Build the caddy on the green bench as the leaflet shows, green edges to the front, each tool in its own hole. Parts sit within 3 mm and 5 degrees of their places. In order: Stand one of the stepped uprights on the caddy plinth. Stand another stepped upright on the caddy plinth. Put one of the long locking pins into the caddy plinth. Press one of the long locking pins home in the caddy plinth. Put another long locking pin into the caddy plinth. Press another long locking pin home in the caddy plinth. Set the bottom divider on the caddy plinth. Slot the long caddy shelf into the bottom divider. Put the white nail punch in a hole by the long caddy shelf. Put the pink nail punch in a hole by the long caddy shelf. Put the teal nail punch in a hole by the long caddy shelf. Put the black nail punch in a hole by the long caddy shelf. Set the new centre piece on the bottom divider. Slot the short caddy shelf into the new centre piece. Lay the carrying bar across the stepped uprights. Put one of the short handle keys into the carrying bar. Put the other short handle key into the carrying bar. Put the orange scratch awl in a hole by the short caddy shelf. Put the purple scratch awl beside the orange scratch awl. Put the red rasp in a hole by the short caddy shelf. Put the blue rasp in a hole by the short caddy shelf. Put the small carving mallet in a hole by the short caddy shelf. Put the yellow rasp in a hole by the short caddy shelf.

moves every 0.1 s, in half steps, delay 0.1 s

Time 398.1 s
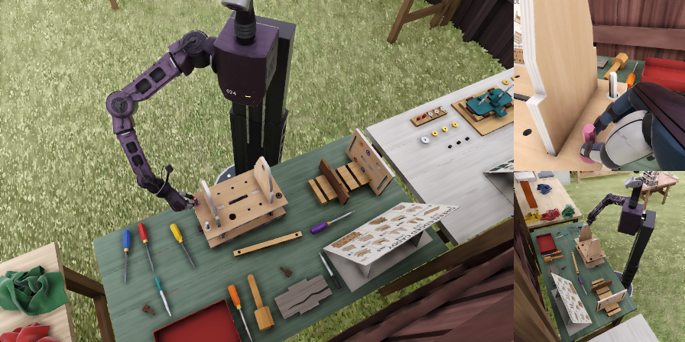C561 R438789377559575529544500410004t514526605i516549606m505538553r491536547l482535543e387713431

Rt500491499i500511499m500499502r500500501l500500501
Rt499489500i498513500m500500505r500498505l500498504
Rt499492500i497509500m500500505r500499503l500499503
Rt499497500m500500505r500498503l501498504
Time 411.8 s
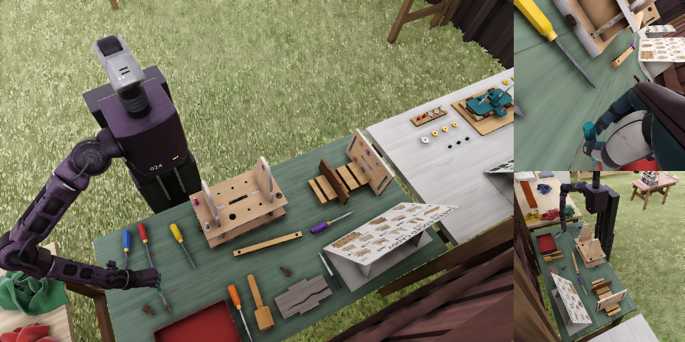C561 R406809306512598487589495545001t513531604i514550605m505538553r491536547l482535543e344712306

R518462469535498520500
R521464468535498520500
R521468466535498520500
R522468464535500520500
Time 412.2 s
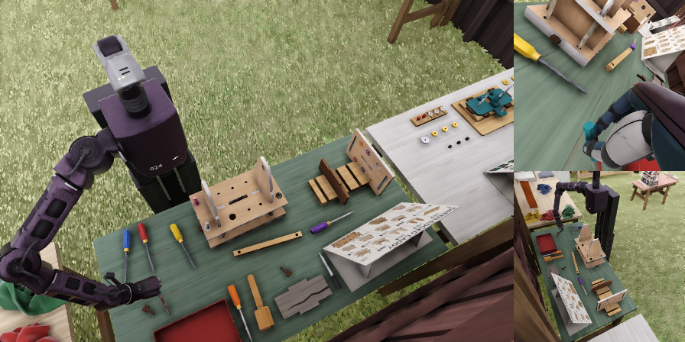C561 R409801301499599512590496544001t513531604i514550605m505538553r491536547l482535543e353708299

R522470464535500520500
R523470462535500520500
R524466461533500519500
R526460462533500519500
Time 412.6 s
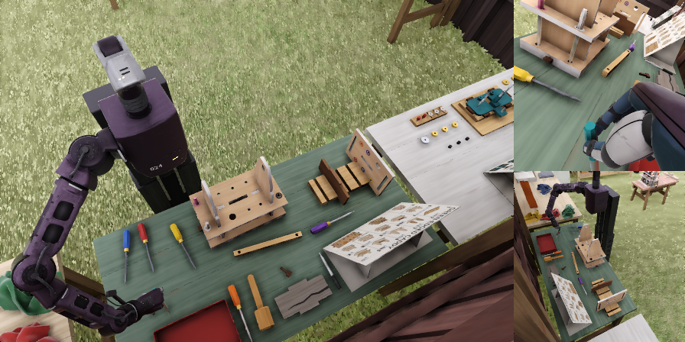C561 R412795294486592535590497543001t513531604i514550605m505538553r491536547l482535543e365709294

R523456467528500516500
R517458475522500513500
R509472487514500507500
R504488497
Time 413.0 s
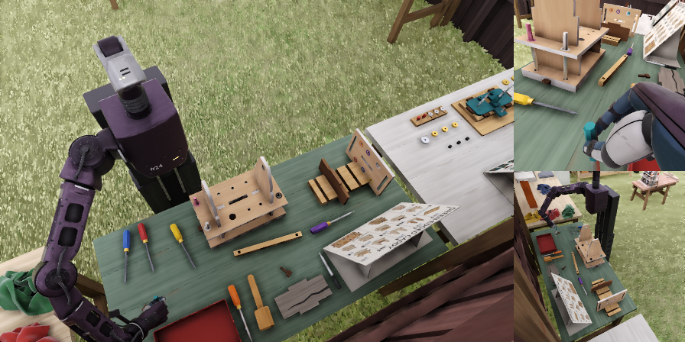C561 R416787287477583552591498542001t513531604i514550605m505538553r491536547l482535543e376710292

hold
R500498504
hold
hold
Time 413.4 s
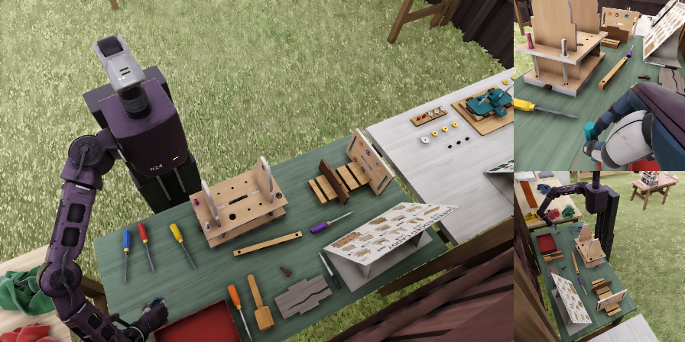C561 R416786287477582553591498542001t513531604i514550605m505538553r491536547l482535543e376710292

hold
hold
R498498504
hold
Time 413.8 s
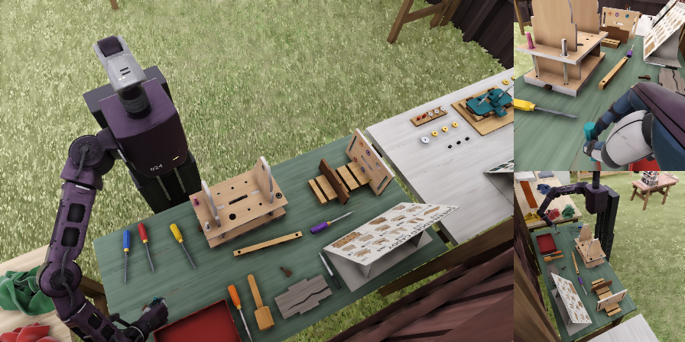C561 R416786287477582553591498542001t513531604i514550605m505538553r491536547l482535543e376710292

hold
hold
R501496503
R501484503t503516494e503484499
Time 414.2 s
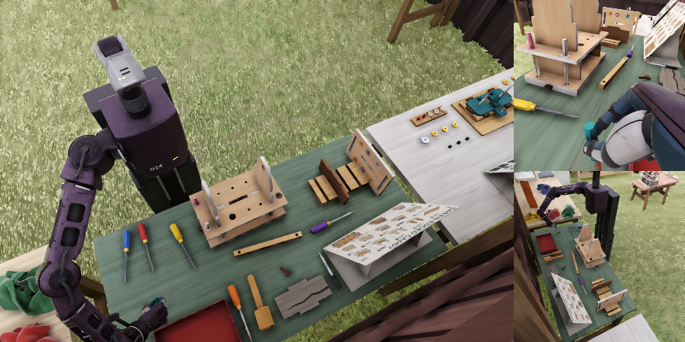C561 R416786287477582553591498542001t513531604i514550605m505538553r491536547l482535543e375710292

R501466503e503466499
R501448503e500452500
R501442503e496446500
R501442503e496446498
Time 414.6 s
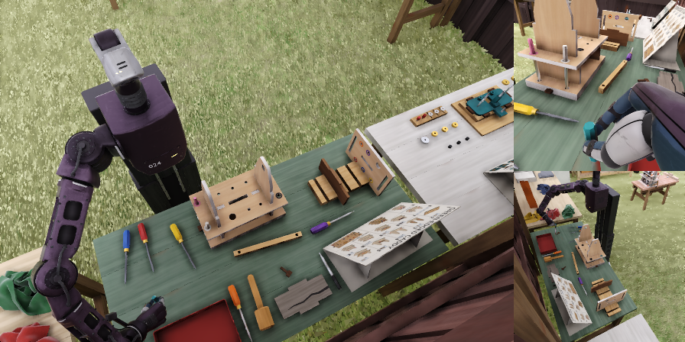C561 R416779287477582553591498542001t513531604i514550605m505538553r491536547l482535543e375701292

R501450503e498452499
R501464503e504464502
Re504480504
R500494504
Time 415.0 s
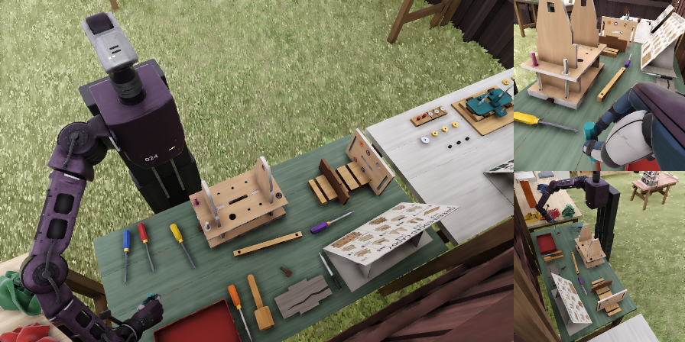C561 R416770287477582553591498542001t513531604i514550605m505538553r491536547l482535543e376694292

hold
hold
hold
hold
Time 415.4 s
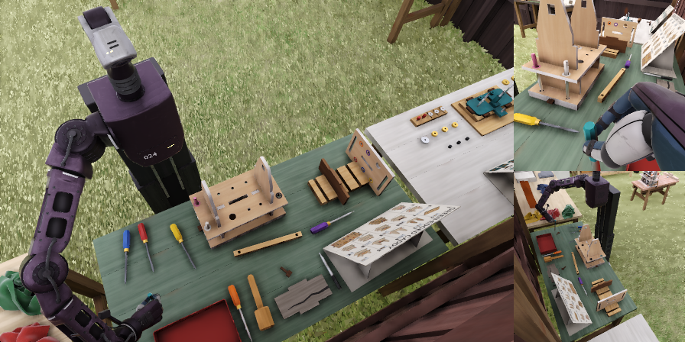C561 R416770287477582553591498542001t513531604i514550605m505538553r491536547l482535543e376694292

B500502503
B499506513
B499512528
B498519542
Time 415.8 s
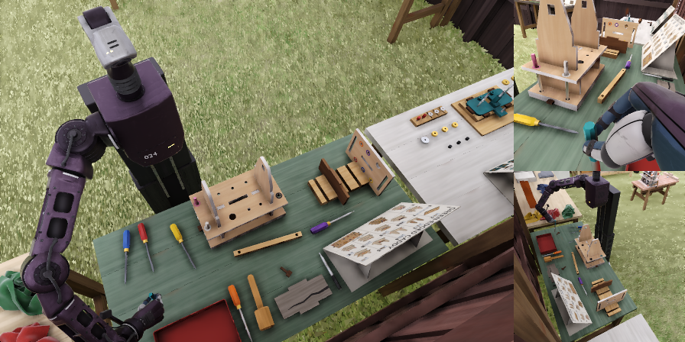C561 R420770288476582552589498545001t513531604i514550605m505538553r491536547l482535543e382694292

B497525553
B496529562
B496532569
B495533572
